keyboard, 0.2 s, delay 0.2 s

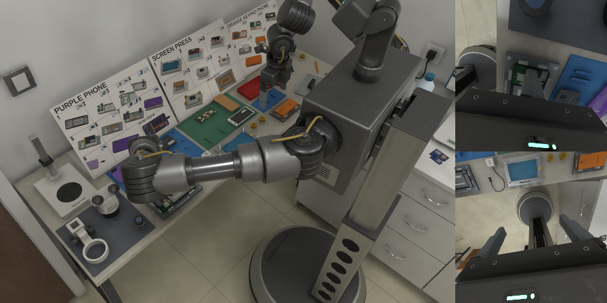R 153 814 963, 0 100 0, 62 0 78, 110. L -235 1118 744, 0 100 0, -72 0 69, 0. Base. Camera 1967, 0 75 66, 100 0 0

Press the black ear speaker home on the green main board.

L> d5 r10 w33 z21
